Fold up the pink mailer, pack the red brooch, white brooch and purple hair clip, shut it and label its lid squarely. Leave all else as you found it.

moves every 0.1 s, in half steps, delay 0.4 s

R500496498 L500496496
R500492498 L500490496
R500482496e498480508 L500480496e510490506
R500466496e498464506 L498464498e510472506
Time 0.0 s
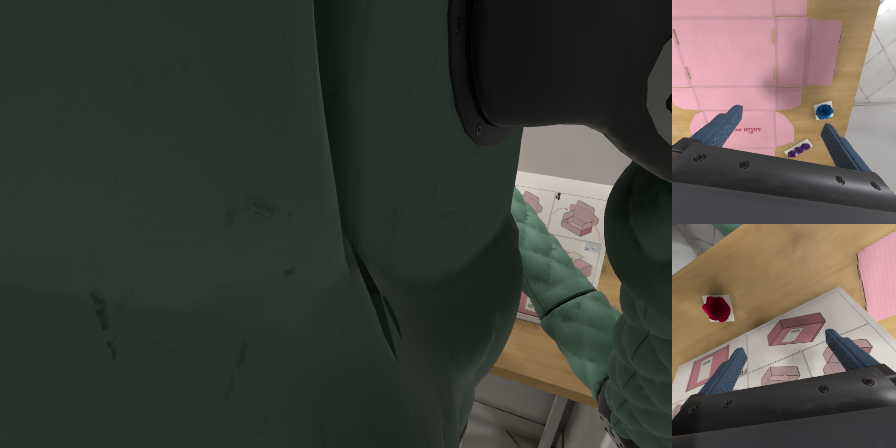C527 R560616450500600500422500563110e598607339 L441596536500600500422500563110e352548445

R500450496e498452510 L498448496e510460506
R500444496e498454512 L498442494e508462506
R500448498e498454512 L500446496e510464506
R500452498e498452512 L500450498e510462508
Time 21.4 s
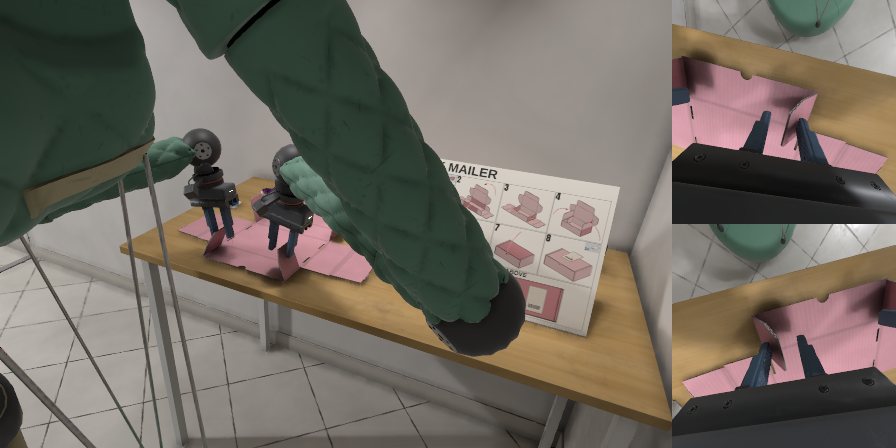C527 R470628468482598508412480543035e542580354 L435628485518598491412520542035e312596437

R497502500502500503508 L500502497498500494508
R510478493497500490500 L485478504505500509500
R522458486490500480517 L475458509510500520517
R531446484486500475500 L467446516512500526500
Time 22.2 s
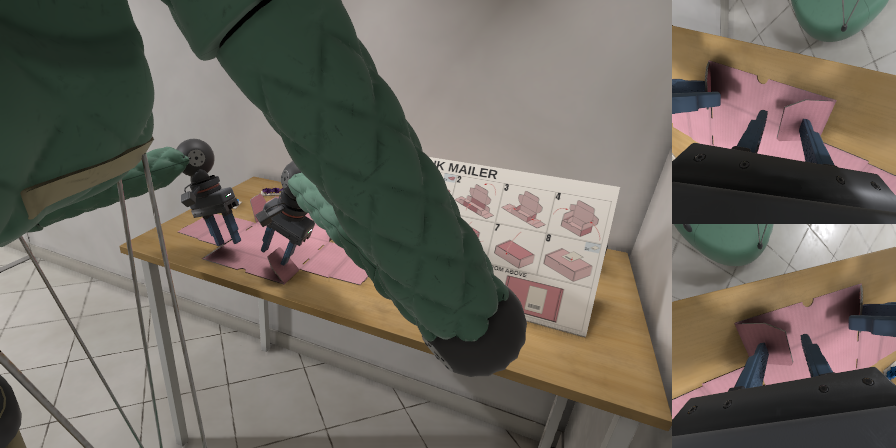C527 R468631469470594514415467541047e541581349 L437631484530594486415534541047e310596433

R583494509495492491513 L551482537502500499461
R596512520498490494500 L575512538500500490500
R600520522499490496514 L577538534500498487474
R594522521499490496500 L555562523501498489500
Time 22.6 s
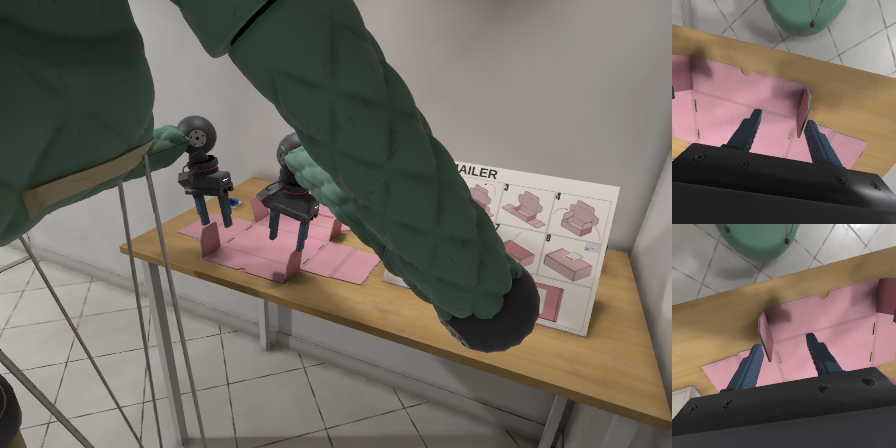C527 R476621466488599506411486543060e546577354 L430620488513599495411514543053e310594442

R595526518499490496513 L535572513500500490500
R587534519499490496500 L514550505500500493500
R575540518499492496500 L501518502
R550530512
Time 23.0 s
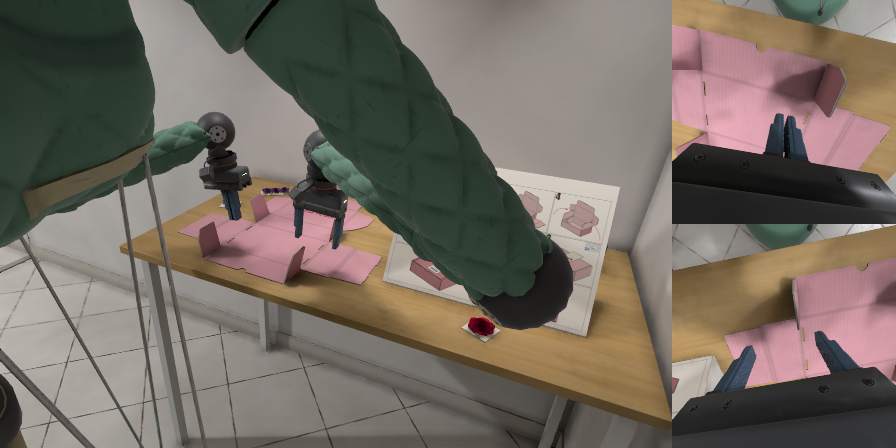C527 R494622470493600503408492537087e555569355 L442622496516599495411516542000e322595446

L497498500502500499500
L497498500
hold
hold
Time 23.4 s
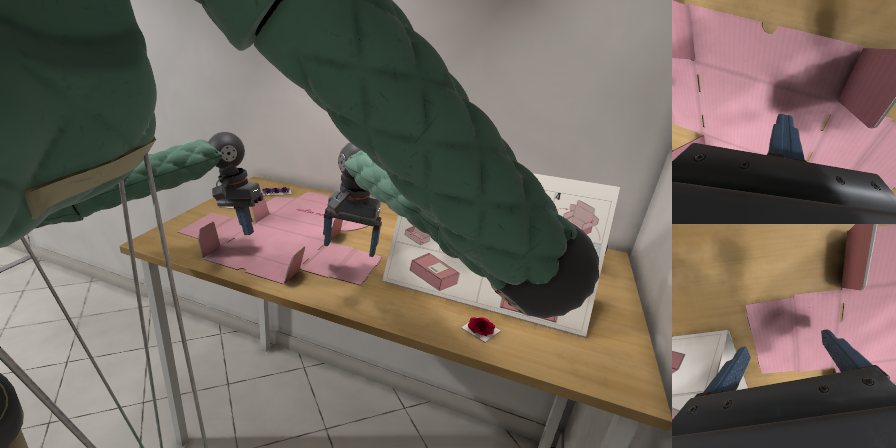C527 R513629474495600502405495531100e560565355 L447632497521598495412521542000e324597444

hold
R498498501 L498498501
R497498502 L497500502
hold
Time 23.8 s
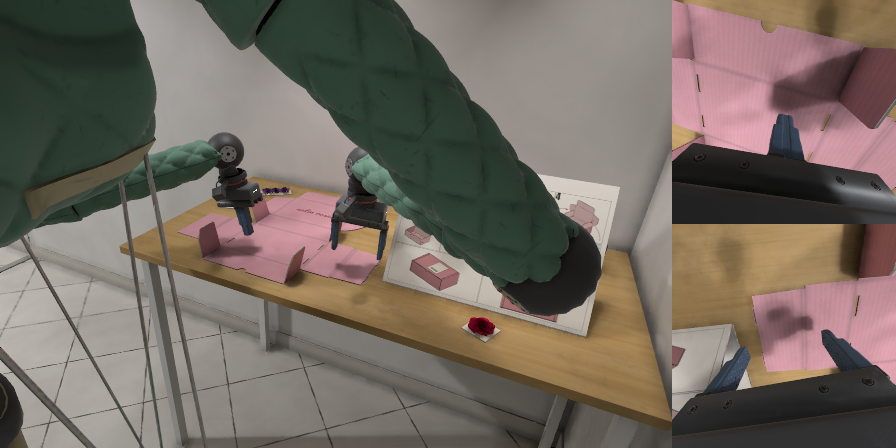C527 R515631474496600502405495531100e560564355 L447632498521598496412521542000e324597444

hold
hold
R492528503 L497520502
R489554506 L496542505
R490554503 L495552504
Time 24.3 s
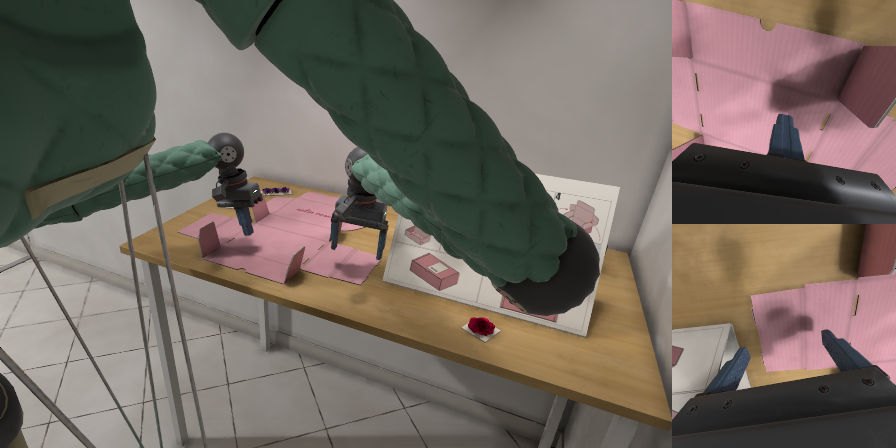C527 R515631475496600502405495531100e560565355 L447633498521598496412521542000e324597444

R494532502 L497546502
R497512500 L497528500
hold
hold
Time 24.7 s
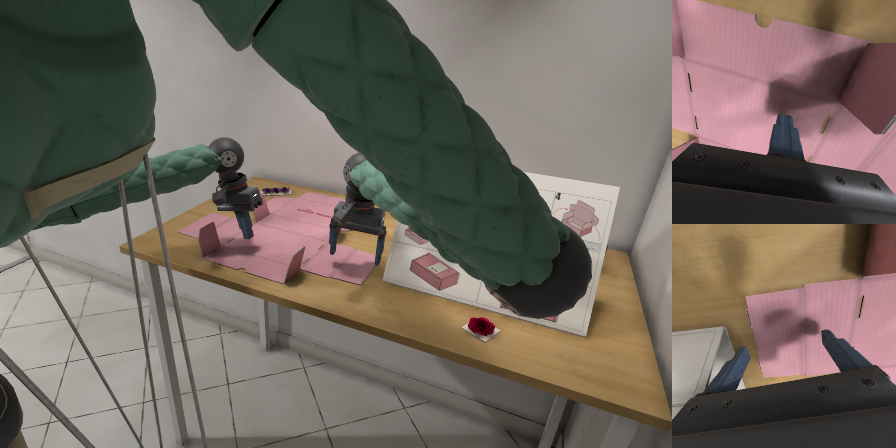C527 R514637475496600502405496531100e558567356 L447637499521598496412521542000e324597444

hold
hold
R498498504
R494498505
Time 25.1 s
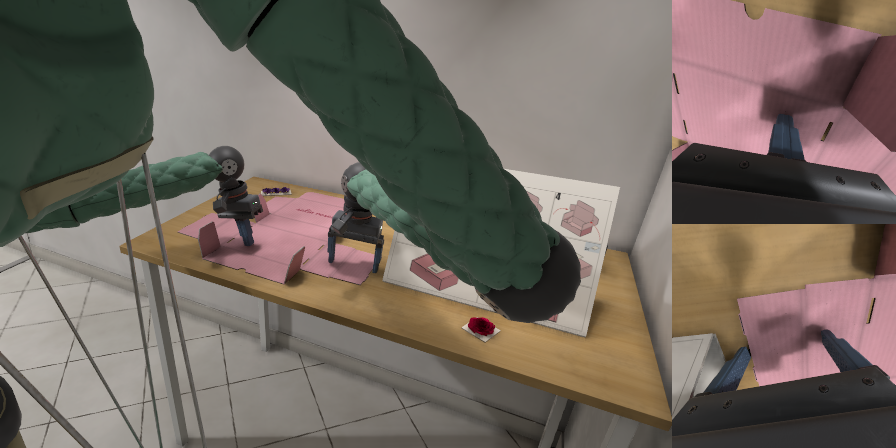C527 R514641475496600502405496530100e556568356 L447641499521598496412521542000e324597443

R490498507
R491498505
R492498503501498502500
hold
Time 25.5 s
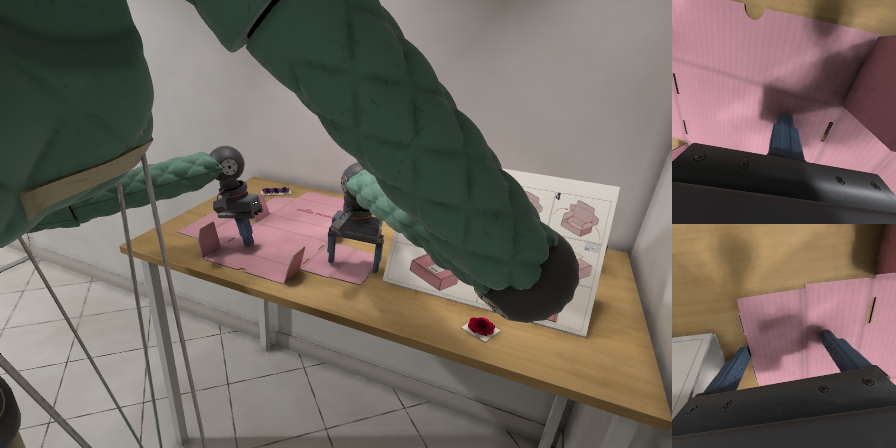C527 R514641476496600502405496531101e556568357 L447641499521598495412521542000e324597443

hold
R492496503516500498500
R492494503530500492500
R493492500538500491500
R493492500537504492500
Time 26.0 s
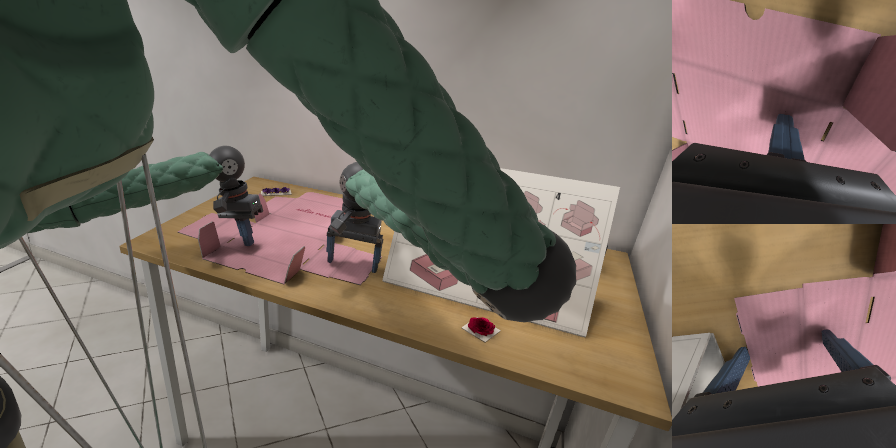C527 R513641476497600501405497531102e555569358 L447641499521598495412521542000e324597443

R492492506526516498500
R494494512511528504500
R498494514502534506500e479518509
R500494513500532507500e483516511
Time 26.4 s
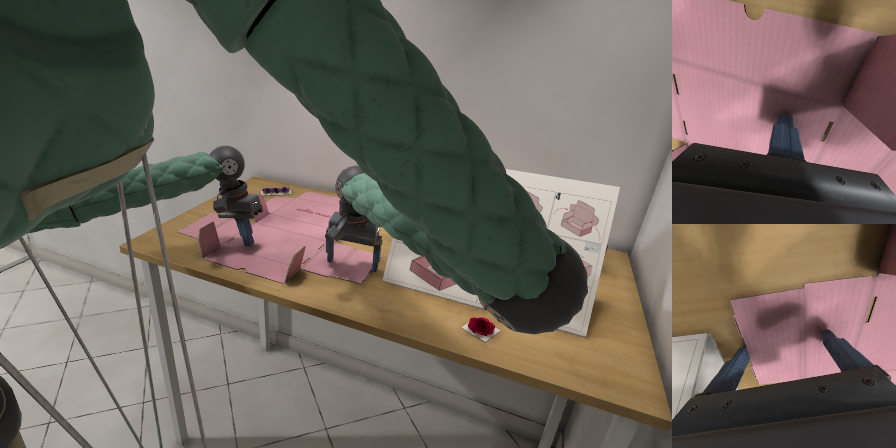C527 R513641477502599517405497531102e556569351 L447641499521598495412521542000e324597443

R500486507499518518500
R498474501498504530500
R494458499496494531500
R490446500496488531500
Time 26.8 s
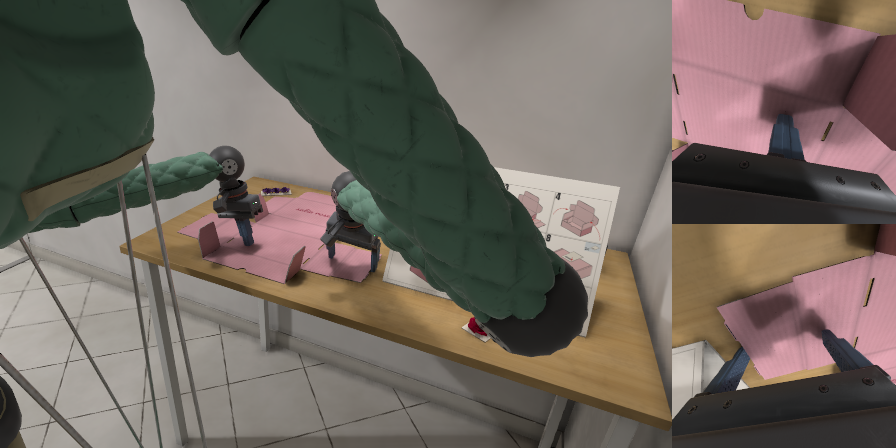C527 R514640478507596527411493545101e553571347 L447641499521598495412521542000e324597443

R482440503498486530500
R476432505499484531500
R469430509502484532500
R466430511503486530500
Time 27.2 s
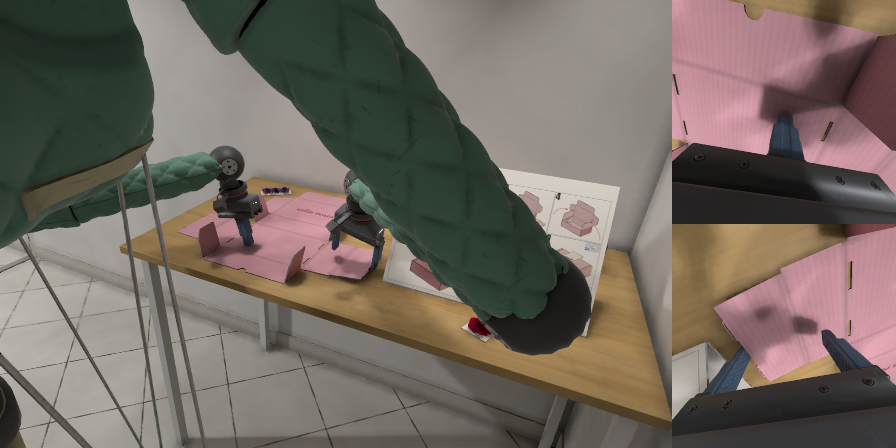C527 R514636479493597524416481551101e555570346 L447641499521598495412521542000e324597443

R464436515505490526500
R462444519505494524500
R452482532504498515500
R443516547503500508500
